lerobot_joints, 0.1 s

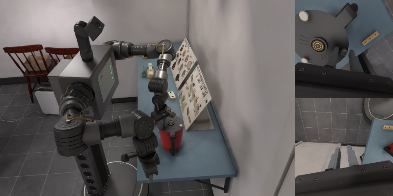R joints 134 61 -133 107 -81 18 100, 449 -485 342, 0 0 -100, -48 88 0, 19. L joints 99 -7 -111 98 -67 6 -30, 431 -36 196, 0 0 -100, -70 -71 0, 29. Torso joints 836. Base. Camera 623 -1080 1219, -19 77 -61, 98 19 -7
{"right_j1.pos": 134.1, "right_j2.pos": 60.7, "right_j3.pos": -133.4, "right_j4.pos": 106.5, "right_j5.pos": -81.4, "right_j6.pos": 18.3, "right_j7.pos": 100.3, "right_grip.pos": 17, "left_j1.pos": 99.1, "left_j2.pos": -7.4, "left_j3.pos": -111.1, "left_j4.pos": 97.9, "left_j5.pos": -66.9, "left_j6.pos": 6.1, "left_j7.pos": -29.8, "left_grip.pos": 26, "t1.pos": 835.7, "forward.pos": 0.0, "left.pos": 0.0, "turn_left.pos": 0.0}

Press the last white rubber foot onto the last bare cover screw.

{"right_j1.pos": 134.1, "right_j2.pos": 60.7, "right_j3.pos": -133.4, "right_j4.pos": 106.5, "right_j5.pos": -81.4, "right_j6.pos": 18.3, "right_j7.pos": 100.3, "right_grip.pos": 17, "left_j1.pos": 99.2, "left_j2.pos": -7.5, "left_j3.pos": -111.1, "left_j4.pos": 97.9, "left_j5.pos": -66.9, "left_j6.pos": 6.0, "left_j7.pos": -29.8, "left_grip.pos": 26, "t1.pos": 835.7, "forward.pos": 0.0, "left.pos": 0.0, "turn_left.pos": 0.0}
